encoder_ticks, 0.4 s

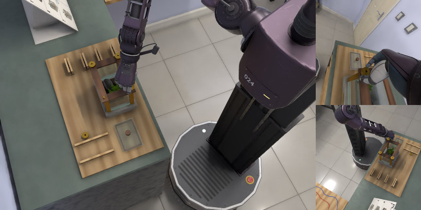R joints 52 95 -101 118 75 -10 -12, 304 -331 1039, 0 0 -100, 81 58 0, 18, tips 14 17 105, 13 56 105, 5 38 59, -8 35 52, -18 34 47. Torso joints 900. Base. Camera 592 127 2066, -28 -31 -91, -77 64 2
2639,3130,900,3393,2900,1937,1912,18,14,17,105,13,56,105,5,38,59,-8,35,52,-18,34,47,900,0,0,2048

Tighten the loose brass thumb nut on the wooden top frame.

2639,3130,900,3392,2900,1937,1912,7,1,25,104,25,49,104,5,38,59,-8,35,52,-18,34,46,900,0,0,2048
